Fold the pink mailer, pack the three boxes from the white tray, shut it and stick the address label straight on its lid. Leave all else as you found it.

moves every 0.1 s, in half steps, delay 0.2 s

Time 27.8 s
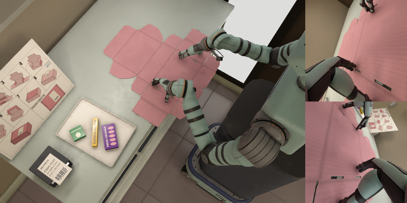C567 R558832454492595530402498480081t514493603i518589604m503590605e653807437 L521831404473595486552502415081t512510604i518411604m503411605e572809325

R468484510496486498500t498496501 L514468495510508500500t501492500i500512500m500512500e471494469
R447488505488470494500t498497500 L536468485524520500500i500511500m500512500e486500436
R428492502482452488500 L557472477538530498500t500498498i500511500m500512500
R417492497480442485500 L574478470549536497500t500494499i500511500m500511500
R412490494478438486500 L586482466554540496500t500489500i500505500m500505500
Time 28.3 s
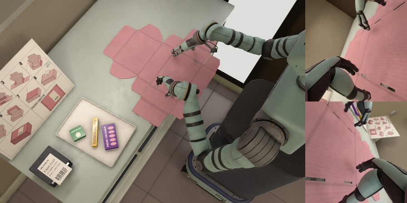C567 R547828456490597522407499463081t513490603i518589604m503590605e645803444 L525823404471596503543516411051t513494605i518430606m503430605e566807317

R421490492479444488500 L592488467555538495500t500499500m500501500
R439492494483456490500 L596496469554534493500t500492499i500507499m500504499
R467498494491474494500 L608506465556534492500t500499500i500502500m500502500
R490506497 L618516463557532494500t500495500
R502518499500498500500 L607524471547524494500t500494499i500503499m500502499
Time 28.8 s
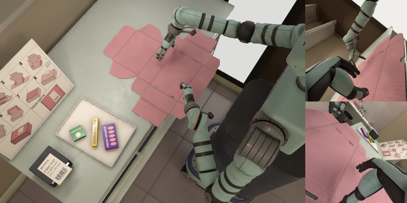C567 R527828455497600500436498423081t513490603i518589604m503590605e609777451 L553820396487579560513561422032t513485604i518441605m504440605e573802280

R504528499 L582532488531518495500t501484497i500510498m500505499
R503530500 L549550507515510497500t500499500i500500499m500501500
R501526502 L518562519506504498500i500495501m500498501
R503520500 L492542527
R504520502 L471516535
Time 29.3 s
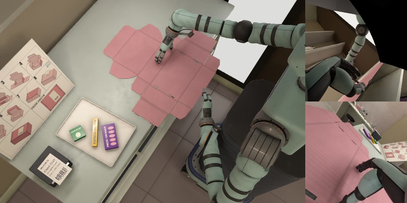C567 R526832454496600499437497423081t514488603i518589604m505589604e606776449 L572831395499561579506579439024t513479604i518443605m504441605e575801277

Rm499501501 L464502535
Rt499502501 L466492532
Rm498501502 L478462521
Rt498503501 L490428510
L492412506
